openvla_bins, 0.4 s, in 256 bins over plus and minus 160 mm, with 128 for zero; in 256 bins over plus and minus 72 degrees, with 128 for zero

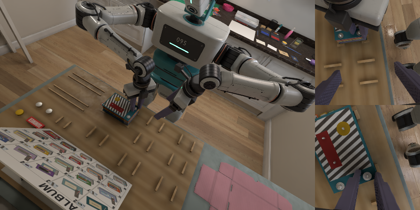R -106 11 746, -23 57 79, 83 -31 47, 28. L 28 9 665, -51 37 78, 46 -65 60, 109. Camera 684, 23 -58 -78

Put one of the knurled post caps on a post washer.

129 126 126 128 128 128 54 128 128 128 128 128 128 217
